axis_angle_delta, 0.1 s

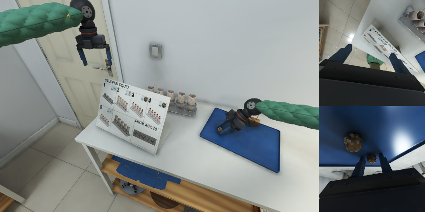R 692 -357 21, 0 58 -82, -100 -1 0, 40. L 806 297 375, 0 0 -100, 0 -100 0, 110. Base. Camera 150 -2 640, 77 0 -63, 0 -100 0

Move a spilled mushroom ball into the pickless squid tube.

right position: 0.0 -0.4 0.6
left position: 0.0 0.0 0.0; rotation: -0.71 -0.71 0.03 0.1
base: 0.0 0.0 0.0
